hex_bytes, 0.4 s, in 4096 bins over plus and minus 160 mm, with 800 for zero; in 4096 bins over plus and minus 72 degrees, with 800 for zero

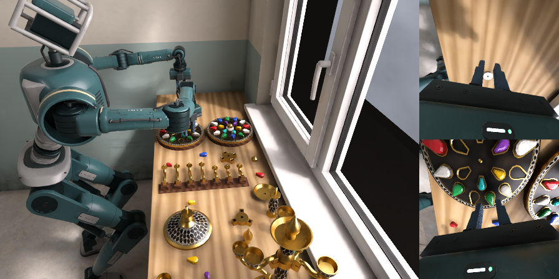R -89 742 1119, 0 100 0, 81 0 59, 29. L -151 723 1499, 1 100 0, 100 -1 1, 21. Base. Camera 1505, 0 57 82, 100 0 0

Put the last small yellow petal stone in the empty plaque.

43F60570A7F97FFADBBD0800800800800800800CF1800800800
